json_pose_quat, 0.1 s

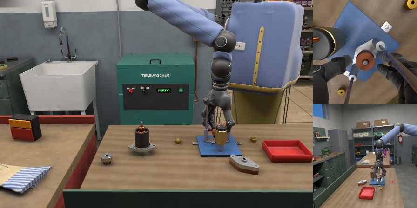R 666 47 69, 0 0 -100, -40 -92 0, 56, tips 0 -40 177, 15 39 178, -15 38 178. Base. Camera 1693 437 578, -78 -53 -34, -56 83 -2
{"arm": {"position": [0.666, 0.047, 0.069], "rotation": [0.002, -0.979, 0.206, -0.002], "gripper": 0.056, "thumb": [0.000, -0.040, 0.177], "index": [0.015, 0.039, 0.178], "middle": [-0.015, 0.038, 0.178]}, "base": [0.000, 0.000, 0.000]}

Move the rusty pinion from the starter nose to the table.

{"arm": {"position": [0.667, 0.046, 0.069], "rotation": [0.002, -0.979, 0.204, -0.001], "gripper": 0.047, "thumb": [0.000, -0.035, 0.177], "index": [0.015, 0.034, 0.178], "middle": [-0.015, 0.033, 0.178]}}
